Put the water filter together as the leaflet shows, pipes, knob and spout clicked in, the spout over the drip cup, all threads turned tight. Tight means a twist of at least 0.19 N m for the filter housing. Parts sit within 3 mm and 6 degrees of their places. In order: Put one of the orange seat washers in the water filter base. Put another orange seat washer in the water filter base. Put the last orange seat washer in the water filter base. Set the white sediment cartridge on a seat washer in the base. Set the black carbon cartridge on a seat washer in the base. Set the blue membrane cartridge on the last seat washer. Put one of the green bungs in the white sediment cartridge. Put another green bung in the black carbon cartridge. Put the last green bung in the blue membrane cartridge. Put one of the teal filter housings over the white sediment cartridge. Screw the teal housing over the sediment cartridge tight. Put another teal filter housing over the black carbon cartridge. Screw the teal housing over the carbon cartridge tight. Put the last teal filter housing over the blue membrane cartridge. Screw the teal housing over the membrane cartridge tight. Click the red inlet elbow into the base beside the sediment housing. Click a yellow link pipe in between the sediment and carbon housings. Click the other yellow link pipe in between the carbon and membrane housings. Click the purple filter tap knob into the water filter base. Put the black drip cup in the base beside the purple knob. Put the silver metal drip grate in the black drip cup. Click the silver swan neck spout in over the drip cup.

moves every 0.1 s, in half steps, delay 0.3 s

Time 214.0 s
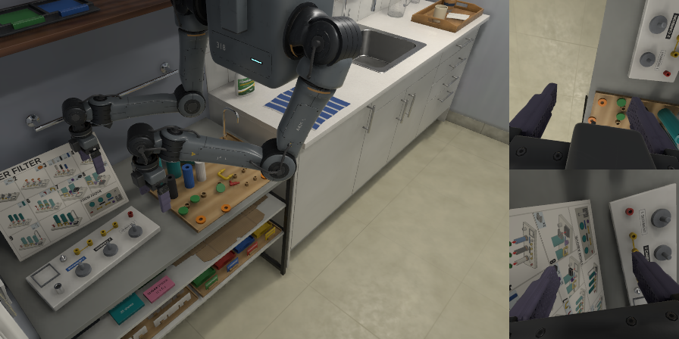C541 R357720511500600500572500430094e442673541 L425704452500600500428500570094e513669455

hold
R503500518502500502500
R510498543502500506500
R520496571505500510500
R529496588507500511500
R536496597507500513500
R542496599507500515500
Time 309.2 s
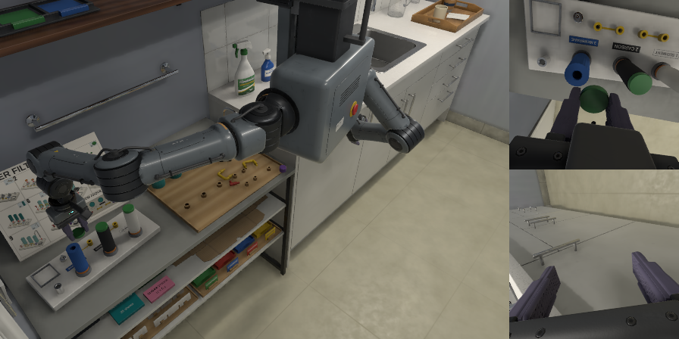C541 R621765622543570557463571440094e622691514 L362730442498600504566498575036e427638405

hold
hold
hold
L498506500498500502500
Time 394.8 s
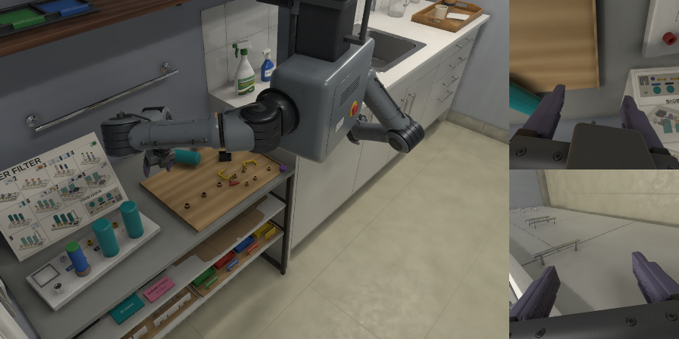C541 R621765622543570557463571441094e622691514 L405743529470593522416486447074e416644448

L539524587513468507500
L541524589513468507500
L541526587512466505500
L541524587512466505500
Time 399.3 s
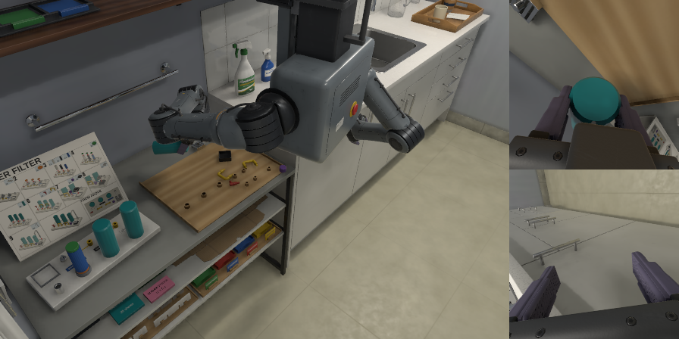C541 R621765622543570557463571440094e623691514 L420746571457588519498520402057e431665489

L438470425518476478500
L438468425520476478500
L440468425520476478500e490482397
L443470422520474480500
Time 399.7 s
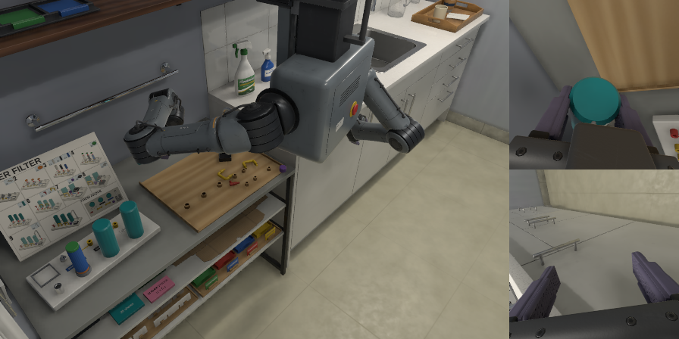C541 R621765622543570557463571440094e623691514 L406739555467591525520533408057e421663465

L447468422520474480500
L451470420520476478500
L453468418520478478500
L455468415518476480500
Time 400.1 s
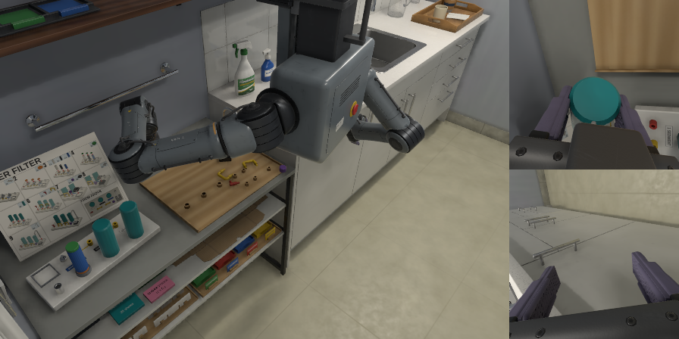C541 R621765622543570557463571440094e623691514 L394733540476591533540540417057e419660442

L457470413518476480500
L461470413520476478500
L465470411520476478500
L468468408520476480500
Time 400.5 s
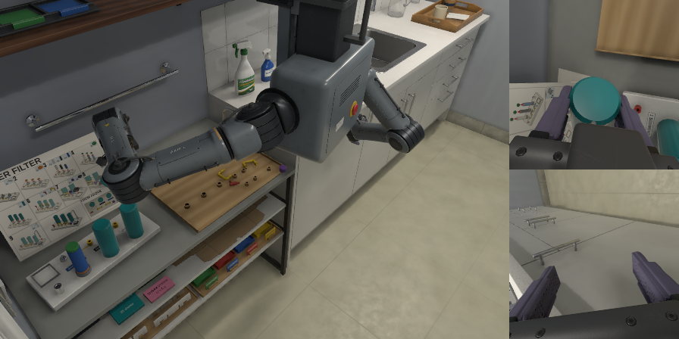C541 R621765622543570557463571440094e623691514 L382725520484589544563543436057e422658422

L470468408520476480500
L472470406518476478500
L472470406518476478500
L472470406520476478500
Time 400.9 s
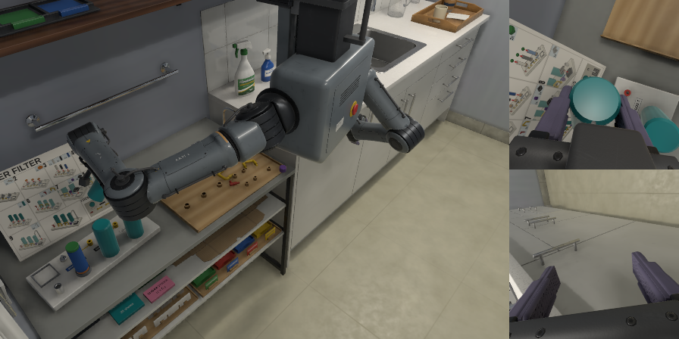C541 R621765622543570557463571440094e623691514 L374718500489583555580540456057e429654405

L474470404520476480500
L474468404518476480500
L472468404518476478500
L472470406520474478500
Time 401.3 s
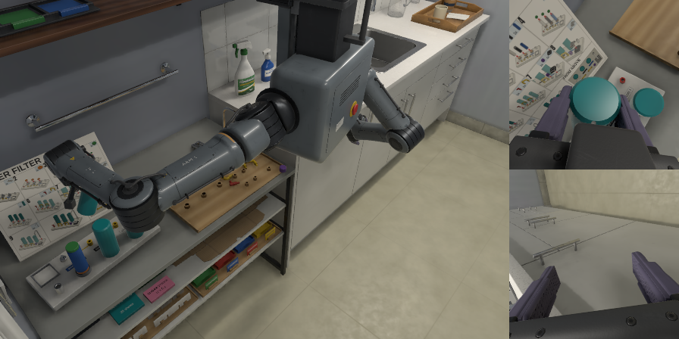C541 R621765622543570557463571441094e623691514 L368711479491576565592531477057e436648393

L472472406520474480500
L475490410520476480500
L478510422518478480500
L486532453513484485500
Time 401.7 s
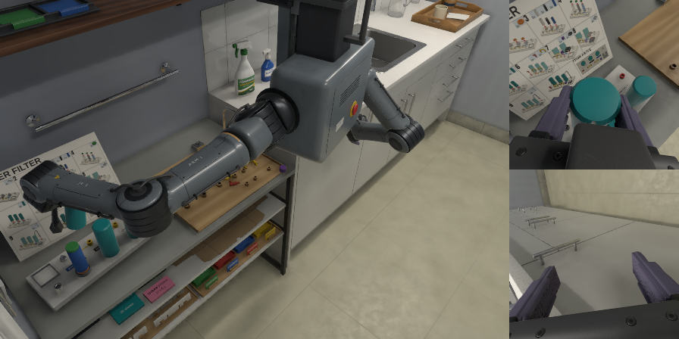C541 R621765622543570557463571441094e623691514 L362704458489567574599517499057e443643386

L492544481507490491500
L498532496504494496500
hold
hold
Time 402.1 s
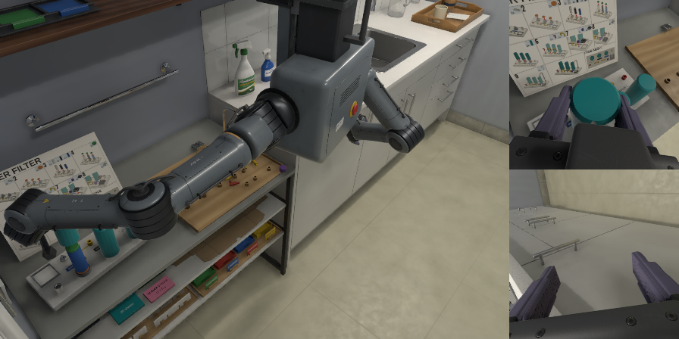C541 R621765622543570557463571440094e623691514 L358706442486558580599502516057e444643384

hold
L498512500
L498522502498500500500
L498516502
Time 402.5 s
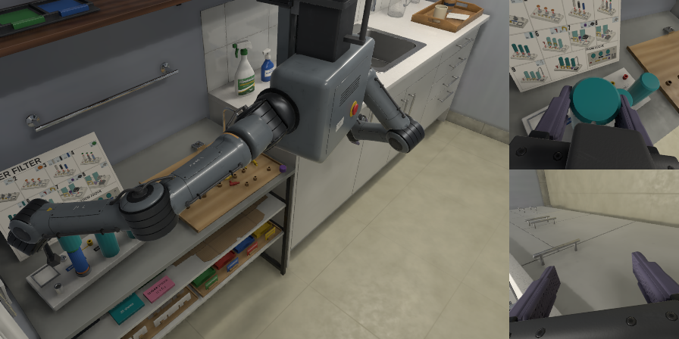C541 R621765622543570557463571441094e623691514 L357710441485557580598500519057e444644384

hold
hold
L500500500
L500504500
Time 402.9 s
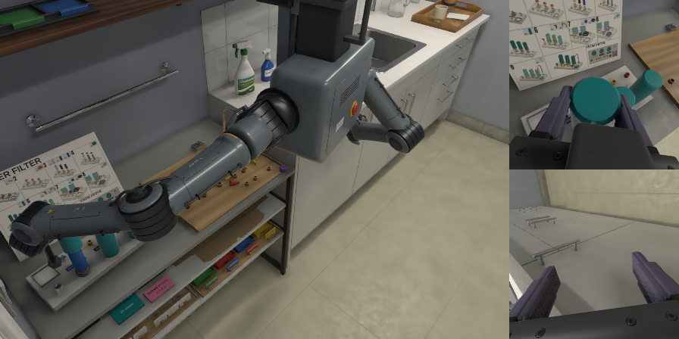C541 R621765622543570557463571441094e622691514 L357713441485558580598500519057e443646385

L500522500
L500544500
L500564500e493520515
L500576500
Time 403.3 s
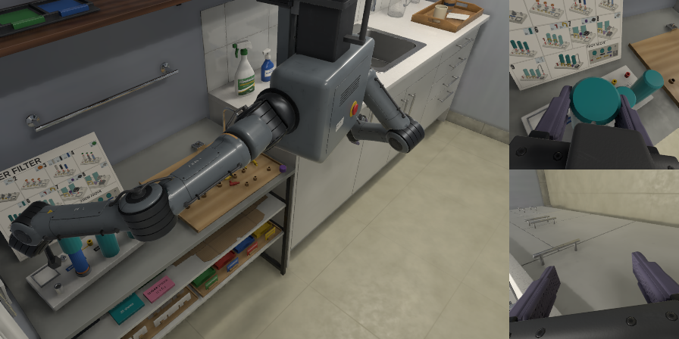C541 R621765622543570557463571441094e622691514 L357713441485558580598500519057e443646385

L500574500
L500572500
L500556500
L500540500
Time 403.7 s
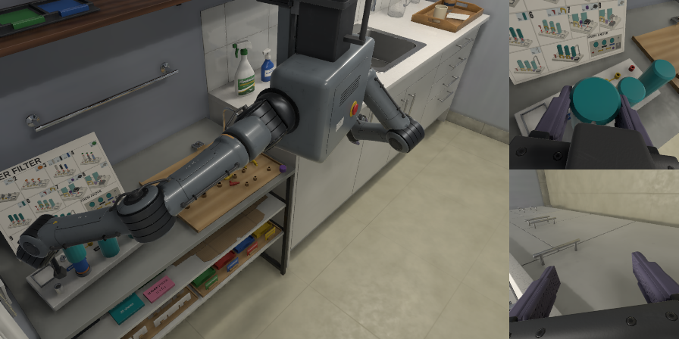C541 R621765622543570557463571441094e622691514 L357726441485558580598500518057e441651388

L500530498
L500524498
L500514500
hold
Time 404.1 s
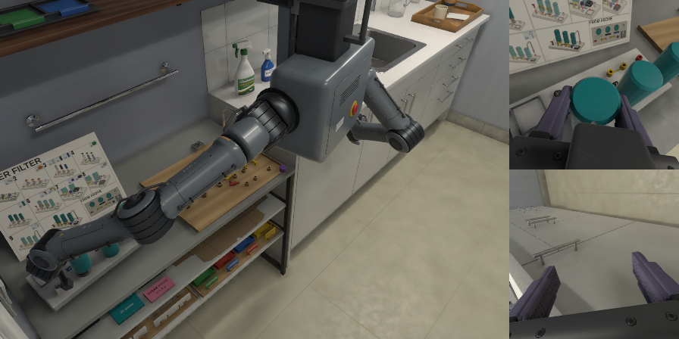C541 R621765622543570557463571441094e622691514 L357739441485558580598500518057e439658393

hold
hold
L502502500498500498517
hold
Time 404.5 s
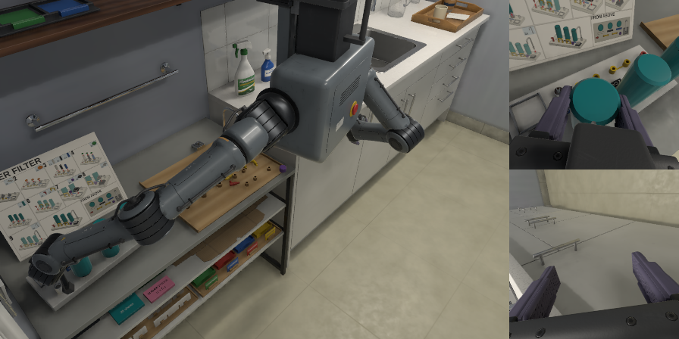C541 R621765622543570557463571441094e622691514 L357742441484558580598501519057e438660394

hold
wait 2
L500500502
hold
hold
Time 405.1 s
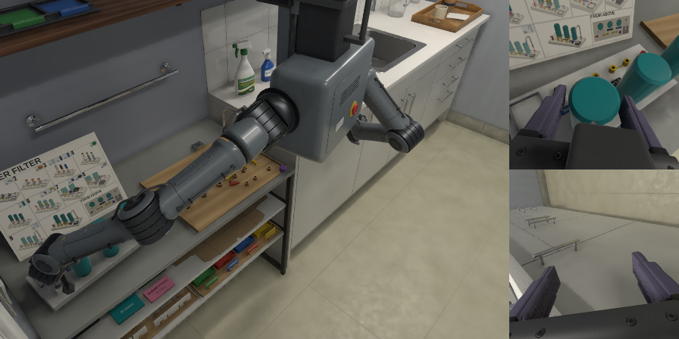C541 R621765622543570557463571441094e622691514 L357742441485558580598501519072e438660394

hold
L500472500
L498448500496500498500
L496454496482500495500
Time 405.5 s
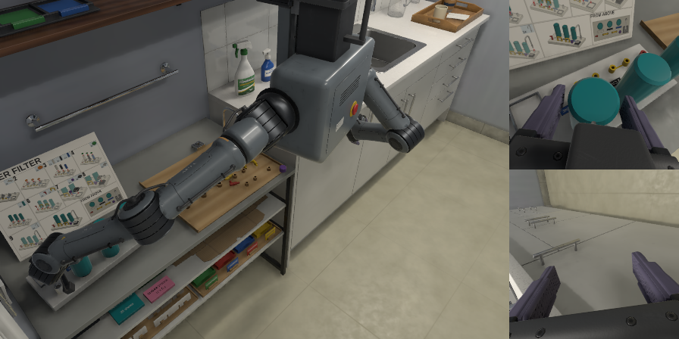C541 R621765622543570557463571441094e622691514 L357742441485559580598500519074e438660394

L498472500469502494500
L502484502465502493500
L504492498463500493500
L502496498463500493500
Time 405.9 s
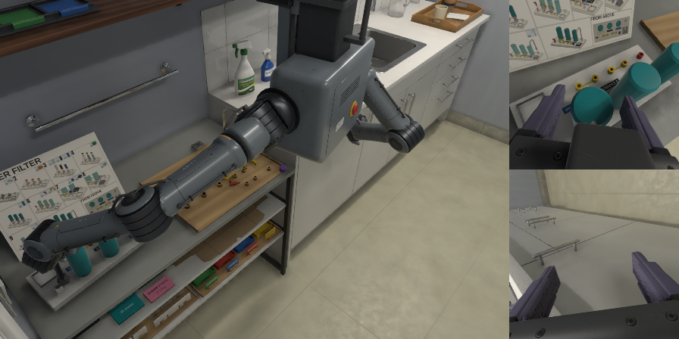C541 R621765622543570557463571440094e622691514 L357734441486566574598500519074e439654392

L500498498463500491500
L502498498461500491500
L502496498461502493500
L502498496463502493500
